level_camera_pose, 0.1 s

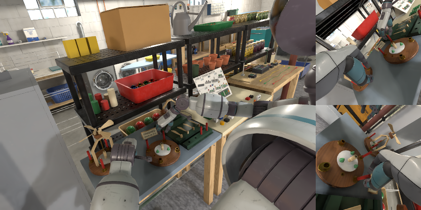R -39 679 930, -17 94 31, -92 -4 -38, 13, tips 21 35 153, 23 82 155, 9 54 90. L -205 618 649, -19 94 27, 6 28 -96, 16, tips 21 -33 153, 23 -84 155, 9 -54 93. Base. Camera 1546, -5 46 89, 99 11 0
R490670483483594531408496462013t500500500i500500500m500500500 L449655412481594527506528404016t500500500i500500500m500500500 B500500500

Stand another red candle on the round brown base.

R491663483483594531408496462013t500499500i500499500m499500502
